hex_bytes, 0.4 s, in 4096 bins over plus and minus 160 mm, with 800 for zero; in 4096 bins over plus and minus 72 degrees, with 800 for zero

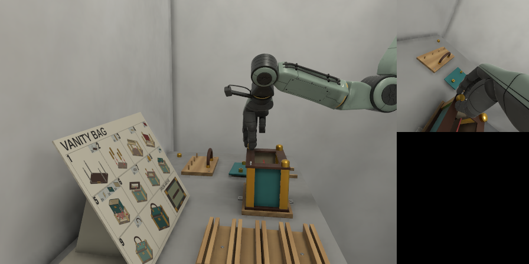R 169 217 967, 0 100 0, 8 0 100, 16, tips 19 36 149, 31 70 150, 7 70 150, -14 51 68. Base. Camera 373, 0 18 98, 100 1 0

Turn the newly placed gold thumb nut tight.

8007FC7FC8027F742BBBE7FF7C58007FF85D8007FF8997F78007D986F800800800
